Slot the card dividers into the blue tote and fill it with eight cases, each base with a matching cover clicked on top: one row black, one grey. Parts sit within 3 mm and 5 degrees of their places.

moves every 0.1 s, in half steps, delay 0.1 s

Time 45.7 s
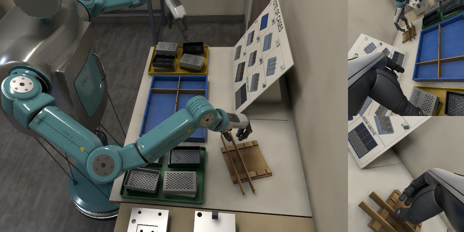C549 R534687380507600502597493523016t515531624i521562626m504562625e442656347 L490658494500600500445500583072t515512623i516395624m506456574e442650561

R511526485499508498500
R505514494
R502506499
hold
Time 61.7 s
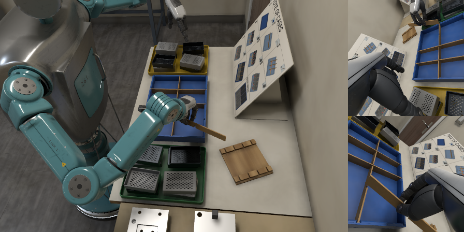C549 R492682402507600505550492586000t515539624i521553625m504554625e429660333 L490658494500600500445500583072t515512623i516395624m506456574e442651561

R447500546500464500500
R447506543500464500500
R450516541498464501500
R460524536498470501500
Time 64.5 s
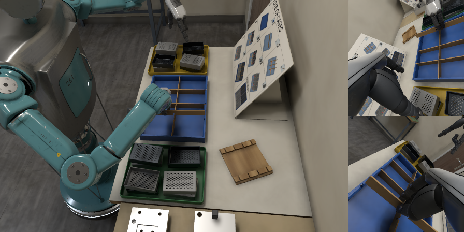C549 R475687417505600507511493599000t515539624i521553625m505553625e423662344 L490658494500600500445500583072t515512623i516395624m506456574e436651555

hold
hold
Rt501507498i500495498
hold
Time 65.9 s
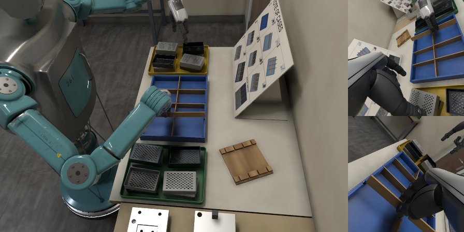C549 R475691417506600506509494599000t516539624i521553625m505553625e422664344 L492663494500600500460500592052t515498624i516407625m506456574e438652552

R496510501 L513528498500534500500t500493501i500510501m500500498
R496504501 L516528498500534500500t500499500i500501500m500500501
R497504500501500502500 L516528498500534500500m500500501
R498506501501500504500 L514528499500532500500
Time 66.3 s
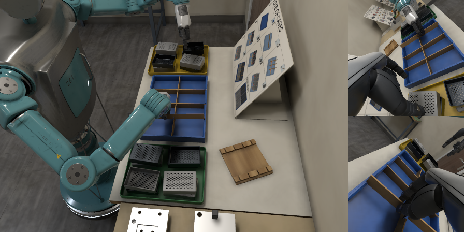C549 R474693417506600506509494599000t516539624i521553625m505553625e421665344 L496669494500600500485500599045t515494625i515413626m506456574e441653547

R500510500500500507500 L514530499502532499500t500501500
R500512500500500507500 L515532497502534499500
R502516499 L516536498500536500500
R503520500 L514540499500536500500
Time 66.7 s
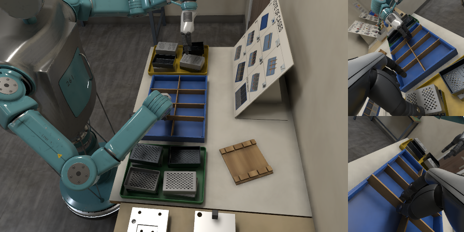C549 R474695417502600506510494599000t516539624i521553625m505553625e421665345 L499675493500600500511500599048t515496624i515410625m506456574e445653541

R503518500 L514544499502534499500
R503514500 L513540498502530499500
R502508499 L510528497500522500500
L507518500500514500500
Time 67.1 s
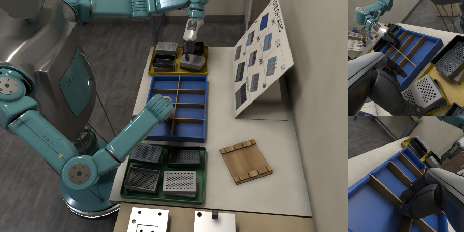C549 R475699417502600506510494599000t516539624i521553625m505553625e421666346 L502684493500600500534500594048t515496625i515410625m506456574e449652534

hold
hold
hold
Rt500504499i500498499m500498499 L500506500
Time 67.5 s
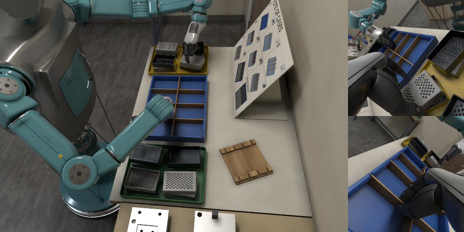C549 R475699417502600506510494599000t516539624i521553625m505553625e421666346 L502686493500600500538500593048t515496625i515410625m506456574e450652533

Rt501500500i500499500m500499500 L501514502
Rt500499500i500501500m500501500 L501524502
Rt500498500i500502500m500502500 L502528499
Rt500498500i500503500m500503500 L502522499
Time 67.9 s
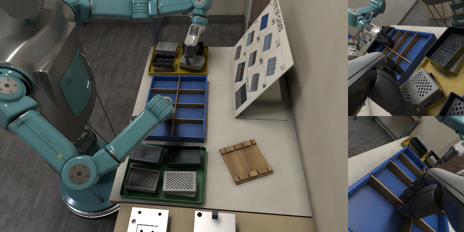C549 R475699417502600506510494599002t516538625i522555626m505554625e421666346 L503690493500600500538500593048t515496625i515410625m506456574e449654533

R500498500t500497500i500503500m500503500 L500514500
R500488500t500494500i500507500m500507500 L500508500
R500474500
R503454500502500503500 L500500500
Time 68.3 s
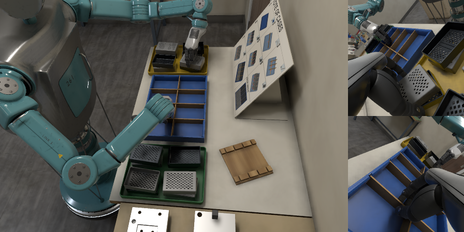C549 R475696417502600506510494599013t516533625i522561625m505561625e421665346 L503692493500600500538500593048t515496625i515410625m506456574e449655533

R504438499506502505500t499499500
R510436497513506508500
R518440494519510513500
R523448494524514517500
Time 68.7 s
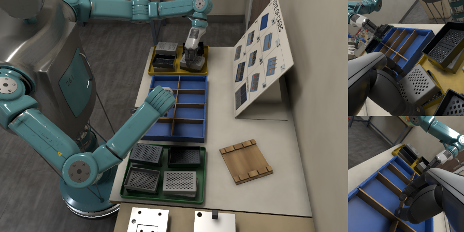C549 R477683416496599515515485598016t515532625i522562626m505562625e424662346 L503692493500600500538500593048t515496625i515410625m506456574e449655533

R525454494528514519500
R524458495530514521500
R525460494528516519500
R525462494528516519500
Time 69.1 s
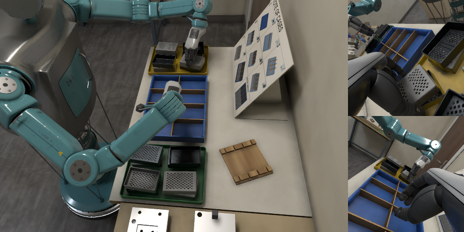C549 R482673416485592537529469591016t515532625i522562626m505562625e425661347 L503692493500600500538500593048t515496625i515410625m506456574e449655533

R523464494528514519500
R523466494528514519500
R524468495528516519500
R524470495528516519500
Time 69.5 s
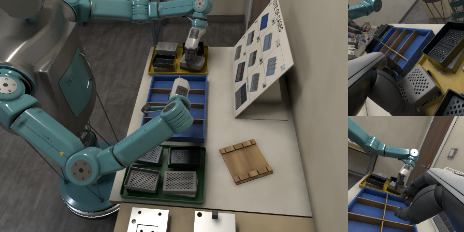C549 R486665416477579557544456578016t515532625i522562626m505562625e426662349 L503692493500600500538500593048t515496625i515410625m506456574e449655533

R523472494528514519500
R523472494528514519500
R522472496528516519500
R522472496527516517500
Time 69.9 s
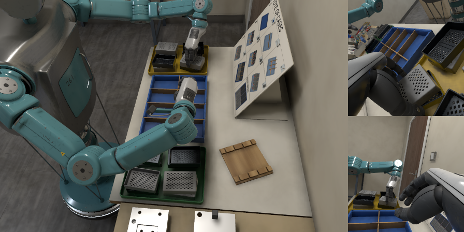C549 R491658415474561575558448562016t515532625i522562626m505562625e425665350 L503692493500600500538500593048t515496625i515410625m506456574e449655533

R521472495527516517500
R521472495528514519500e494512505
R522472496530514518500i499500500e494512505
R520472498530516518500
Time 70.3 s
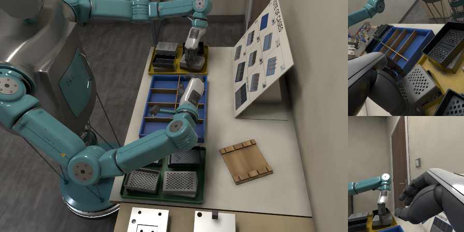C549 R496651415476541588572446544016t515532625i521562626m505562625e424667352 L503692493500600500538500593048t515496625i515410625m506456574e449655533

R520472498528516519500
R520472498528514519500
R520472498528514519500
R520472498528514519500
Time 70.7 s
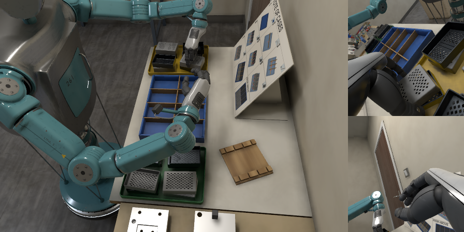C549 R501644415482518597583450524016t515532625i521562626m505562625e423671354 L503692493500600500538500593048t515496625i515410625m506456574e449655533

R518474497527514517500
R513480498521512512500
R507488500514508509500
R504494499
